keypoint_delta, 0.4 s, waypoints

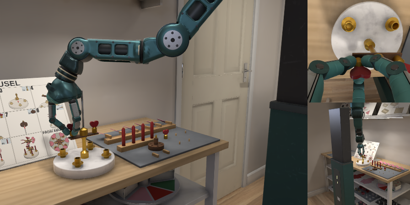R -248 234 790, 13 99 4, 96 -13 24, 11, tips 0 -13 152, 12 7 153, -12 7 153. Base. Camera 1162, 0 18 98, 100 0 0

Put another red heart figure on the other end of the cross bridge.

R500503500510500503489502497t500506497i490494495m508494495 B500500500
